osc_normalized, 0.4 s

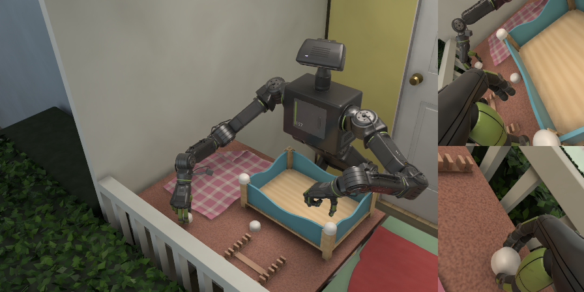R 678 -154 55, 3 2 -100, 84 55 4, 37, tips 15 19 124, 24 70 126, 6 71 125, -10 41 58, -22 41 52. L 443 306 231, 0 -3 -100, -4 100 -3, 64, tips 15 -7 125, 23 -86 125, 6 -86 126, -10 -40 66, -21 -39 59. Base. Camera 1407 888 1281, -54 -61 -58, -71 70 -6

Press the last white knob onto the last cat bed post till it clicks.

[0.006, -0.005, 0.448, 0.000, 0.000, 0.000, 0.55, 0.000, 0.000, 0.000, 0.000, 0.000, 0.000, 0.000, 0.000, 0.000, 0.001, 0.003, -0.006, 0.000, 0.000, 0.000, 0.122, -0.563, -0.013, 0.000, 0.005, -0.380, -0.32, 0.000, 0.000, 0.000, 0.000, 0.000, 0.000, 0.000, 0.000, 0.000, 0.000, 0.000, 0.000, 0.000, 0.000, 0.000, 0.000, 0.000, 0.000]
